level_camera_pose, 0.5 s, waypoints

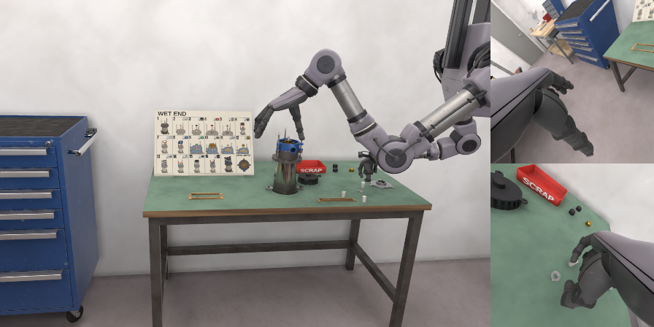R 581 592 1690, 0 100 0, 1 0 100, 20, tips 16 23 109, 23 71 109, 5 44 75, -11 40 66, -27 38 60. L 107 241 1040, 0 100 0, 98 0 -19, 96, tips 15 12 123, 26 -105 124, 5 -106 125, -16 -106 122, -40 -102 103. Base. Camera 653, 1 30 95, 100 -4 0
R645648672500600500501500600020t500500500i500500500m500500500r500500500l500500500 L527560510500600500598500481096t500500500i500500500m500500500r500500500l500500500 B500500500

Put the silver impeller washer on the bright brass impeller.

R647652673500600500502500600020
